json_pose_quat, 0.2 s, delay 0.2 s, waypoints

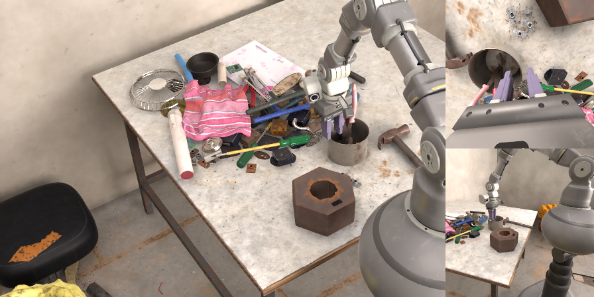R 460 287 816, 0 0 -100, -70 71 0, 30. Camera -1004 129 2104, 70 24 -67, 25 -97 -8
{"arm": {"position": [0.460, 0.287, 0.816], "rotation": [0.001, 0.381, -0.925, 0.001], "gripper": 0.030}}

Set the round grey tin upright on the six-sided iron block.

{"arm": {"position": [0.461, 0.288, 0.753]}}
